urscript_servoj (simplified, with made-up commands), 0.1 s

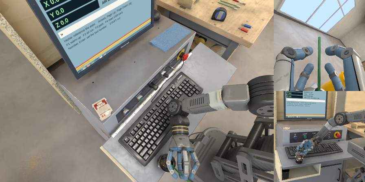R joints -27 96 45 78 94 -52, 295 389 917, -62 78 -8, 78 62 -1, 35, tips 0 -25 123, 24 0 123, 0 24 123, -25 0 123. Torso joints 319. Camera 392 498 1498, 34 -37 -86, -75 -66 -1
servoj([-0.4672, 1.6773, 0.7887, 1.3614, 1.6348, -0.9042])
rq_move(184)
set_thumb([0.000, -0.025, 0.123])
set_index([0.024, 0.000, 0.123])
set_middle([0.000, 0.024, 0.123])
set_ring([-0.025, 0.000, 0.123])
set_torso([0.319])

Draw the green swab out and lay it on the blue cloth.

servoj([-0.4673, 1.6859, 0.7724, 1.3586, 1.6412, -0.8959])
rq_move(194)
set_thumb([0.000, -0.024, 0.123])
set_index([0.025, 0.000, 0.123])
set_middle([0.000, 0.024, 0.124])
set_ring([-0.025, 0.000, 0.124])
